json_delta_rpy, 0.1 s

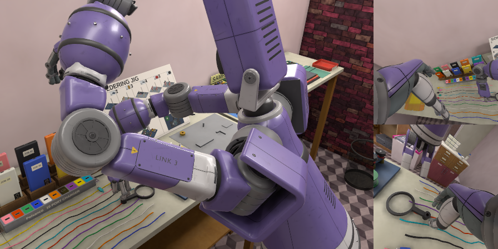R 496 -59 52, 0 0 -100, -81 58 0, 33, tips 15 23 124, 24 71 125, 7 71 125, -10 41 66. L 465 110 540, 0 0 -100, -100 0 0, 96, tips 15 12 123, 21 -106 124, 4 -106 125, -13 -107 122. Base. Camera -5 725 877, 28 -81 -52, -94 -34 3

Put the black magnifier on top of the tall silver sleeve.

{"right": {"position": {"x": 0.1, "y": 0.8, "z": 0.0}}}
